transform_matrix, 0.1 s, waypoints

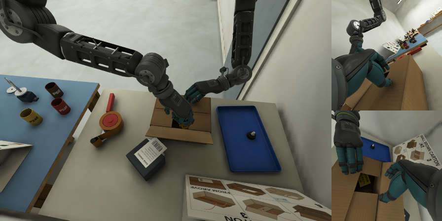R 321 13 995, -10 -10 -99, 59 80 -14, 63, tips 15 9 125, 24 87 126, 6 86 125, -10 40 66. L 214 95 947, 9 -57 -82, -12 81 -57, 30, tips 15 -24 125, 21 -69 126, 4 -69 125, -12 -70 121. Base. Camera 636 -54 1482, -58 5 -81, 14 99 -4
right matrix: -0.803 0.589 -0.095 0.321 0.596 0.796 -0.102 0.013 0.016 -0.139 -0.990 0.995; gripper: 0.063; thumb: 0.015 0.009 0.125; index: 0.024 0.087 0.126; middle: 0.006 0.086 0.125; ring: -0.010 0.040 0.066
left matrix: -0.989 -0.115 0.090 0.214 -0.146 0.811 -0.566 0.095 -0.008 -0.573 -0.819 0.947; gripper: 0.030; thumb: 0.015 -0.024 0.125; index: 0.021 -0.069 0.126; middle: 0.004 -0.069 0.125; ring: -0.012 -0.070 0.121
base: 0.000 0.000 0.000

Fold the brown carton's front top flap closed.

right matrix: -0.784 0.602 -0.153 0.363 0.620 0.769 -0.153 -0.014 0.026 -0.215 -0.976 1.011; gripper: 0.055; thumb: 0.016 0.016 0.124; index: 0.023 0.082 0.126; middle: 0.006 0.081 0.125
left matrix: -0.989 -0.116 0.088 0.211 -0.146 0.813 -0.564 0.096 -0.006 -0.571 -0.821 0.943; gripper: 0.040; thumb: 0.015 -0.013 0.126; index: 0.021 -0.070 0.126
